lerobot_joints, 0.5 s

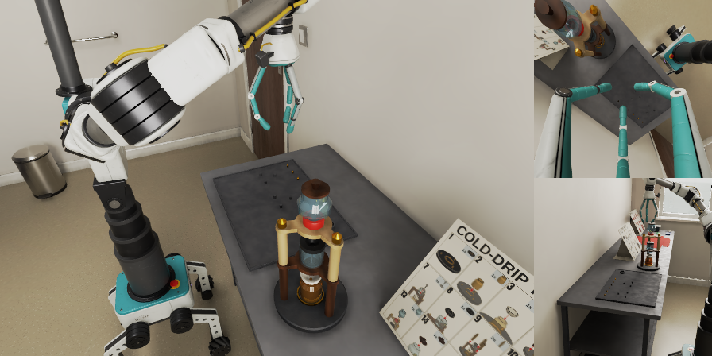R joints 148 59 -120 89 -65 108 102, 478 -337 1173, 0 0 -100, -27 96 0, 50, tips 0 -32 199, 27 16 200, -27 16 199. Torso joints 288. Base. Camera 230 -982 1497, 25 78 -57, 94 -34 -5
{"j1.pos": 148.1, "j2.pos": 58.6, "j3.pos": -119.6, "j4.pos": 88.8, "j5.pos": -64.9, "j6.pos": 107.9, "j7.pos": 101.6, "grip.pos": 29, "thumb_x.pos": 0.0, "thumb_y.pos": -31.6, "thumb_z.pos": 199.5, "index_x.pos": 27.1, "index_y.pos": 15.6, "index_z.pos": 199.5, "middle_x.pos": -26.8, "middle_y.pos": 15.8, "middle_z.pos": 199.2, "t1.pos": 287.6, "forward.pos": 0.0, "left.pos": 0.0, "turn_left.pos": 0.0}

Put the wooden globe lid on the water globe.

{"done": true}
